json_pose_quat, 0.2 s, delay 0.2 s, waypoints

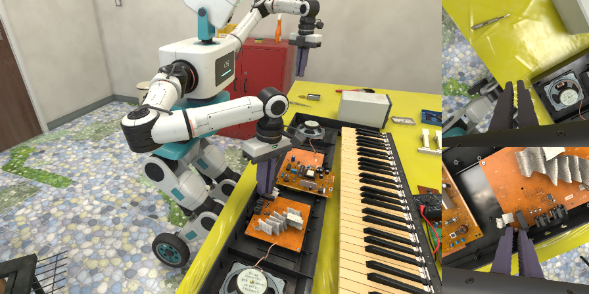R 403 -377 37, 0 1 -100, -60 -80 -1, 10. L 400 270 207, 0 0 -100, 91 -42 0, 8. Base. Camera 506 -974 516, -32 81 -50, 93 36 0
{"right": {"position": [0.403, -0.377, 0.037], "rotation": [0.004, -0.950, 0.314, 0.000], "gripper": 0.010}, "left": {"position": [0.400, 0.270, 0.207], "rotation": [0.002, -0.844, -0.536, 0.000], "gripper": 0.008}, "base": [0.000, 0.000, 0.000]}

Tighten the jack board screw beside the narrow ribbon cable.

{"right": {"gripper": 0.005}, "left": {"rotation": [-0.003, -0.841, -0.541, 0.002], "gripper": 0.009}}
